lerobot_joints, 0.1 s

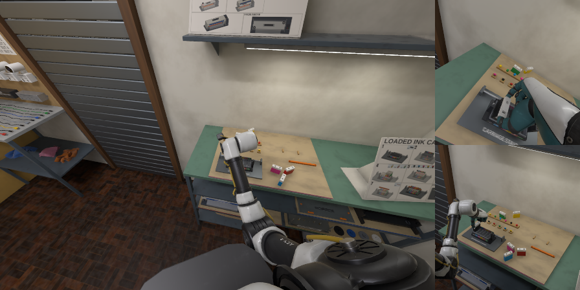R joints 21 2 102 -8 -86 31, 540 -268 108, 9 15 -99, 87 -50 0, 28, tips 15 17 124, 16 74 125, 6 45 63, -10 43 56, -22 42 50. Torso joints 398. Base. Camera 76 -29 665, 69 -22 -69, -31 -95 0
{"j1.pos": 21.4, "j2.pos": 2.4, "j3.pos": 101.8, "j4.pos": -8.4, "j5.pos": -85.6, "j6.pos": 30.9, "grip.pos": 29, "thumb_x.pos": 15.4, "thumb_y.pos": 16.8, "thumb_z.pos": 124.2, "index_x.pos": 16.0, "index_y.pos": 73.9, "index_z.pos": 125.3, "middle_x.pos": 6.1, "middle_y.pos": 44.7, "middle_z.pos": 62.9, "ring_x.pos": -9.9, "ring_y.pos": 43.5, "ring_z.pos": 55.6, "little_x.pos": -21.9, "little_y.pos": 41.8, "little_z.pos": 50.4, "t1.pos": 398.2, "forward.pos": 0.0, "left.pos": 0.0, "turn_left.pos": 0.0}

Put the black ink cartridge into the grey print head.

{"j1.pos": 21.4, "j2.pos": 2.6, "j3.pos": 100.7, "j4.pos": -8.1, "j5.pos": -84.6, "j6.pos": 31.8, "grip.pos": 13, "thumb_x.pos": 16.9, "thumb_y.pos": 37.9, "thumb_z.pos": 120.1, "index_x.pos": 17.5, "index_y.pos": 54.3, "index_z.pos": 120.7, "middle_x.pos": 6.1, "middle_y.pos": 44.7, "middle_z.pos": 62.8, "ring_x.pos": -10.1, "ring_y.pos": 42.9, "ring_z.pos": 55.8, "little_x.pos": -21.4, "little_y.pos": 41.4, "little_z.pos": 50.8, "t1.pos": 398.2, "forward.pos": 0.1, "left.pos": 0.0, "turn_left.pos": 0.0}
